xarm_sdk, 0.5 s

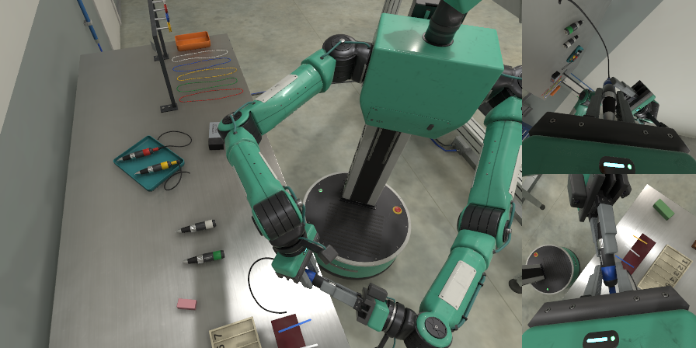R 727 -180 236, 8 42 -90, 98 -18 1, 25. L 734 -140 232, -18 -98 0, 54 -9 84, 25. Camera 999 -200 936, -57 -19 -80, -31 95 0
right.set_servo_cartesian([726.5, -179.7, 236.2, 179.6, -25.2, 79.7])
right.set_gripper_position(194)
left.set_servo_cartesian([734.0, -139.8, 231.9, 89.8, 33.0, -10.2])
left.set_gripper_position(193)

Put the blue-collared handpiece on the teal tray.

right.set_servo_cartesian([726.4, -179.8, 236.3, 179.4, -25.2, 79.7])
right.set_gripper_position(0)
left.set_servo_cartesian([733.2, -139.8, 232.5, 89.5, 33.5, -10.4])
left.set_gripper_position(396)
